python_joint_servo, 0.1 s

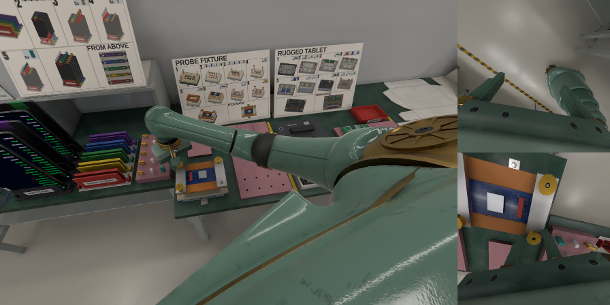R joints 46 14 -46 80 81 -126 -92, 499 -125 77, 0 -1 -100, 5 100 -1, 34. L joints -3 112 -22 118 114 -62 40, 322 471 199, 0 0 -100, 0 -100 0, 110. Torso joints 371. Base. Head -38 53. Camera 113 -45 624, 47 -37 -80, -62 -79 0
right.servo_j([0.800, 0.247, -0.798, 1.397, 1.413, -2.193, -1.611])
right.gripper.move(0.034)
left.servo_j([-0.057, 1.960, -0.387, 2.065, 1.987, -1.078, 0.695])
left.gripper.move(0.110)
torso.move(0.371)
base.move(0.000, 0.000, 0.000)
head.move(-0.664, 0.933)

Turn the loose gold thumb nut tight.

right.servo_j([0.821, 0.270, -0.838, 1.395, 1.440, -2.160, -2.090])
head.move(-0.662, 0.933)
